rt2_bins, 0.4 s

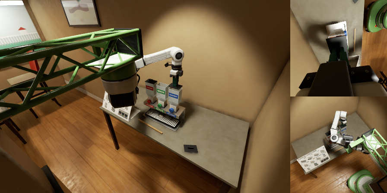R 824 -7 408, 0 0 -100, -100 0 0, 13. Base. Camera 31 -394 890, 62 55 -55, 62 -78 -8

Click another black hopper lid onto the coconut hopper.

0 128 126 122 128 128 128 255 128 128 128
